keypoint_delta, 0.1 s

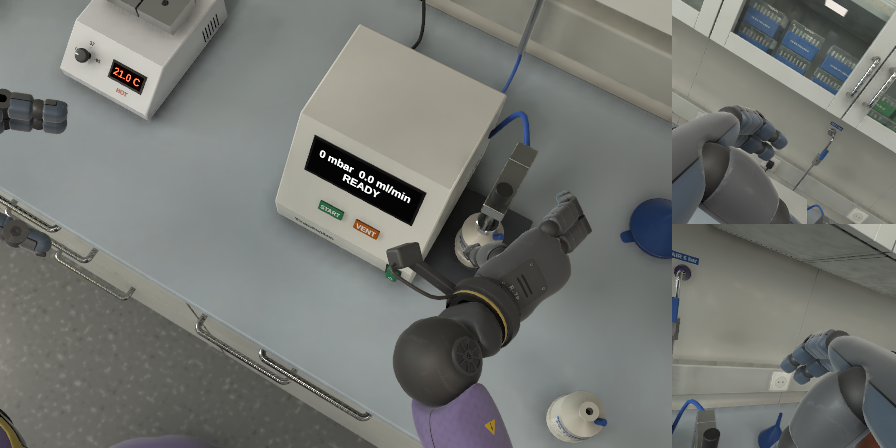R 176 730 258, 12 81 58, 87 -36 32, 83, tips 17 -11 104, 26 92 107, 7 92 107. L -223 534 233, 94 33 2, 2 0 -100, 83, tips 17 11 104, 26 -92 107, 7 -92 107. Camera 1083, -1 94 34, 100 1 0

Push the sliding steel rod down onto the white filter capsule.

done
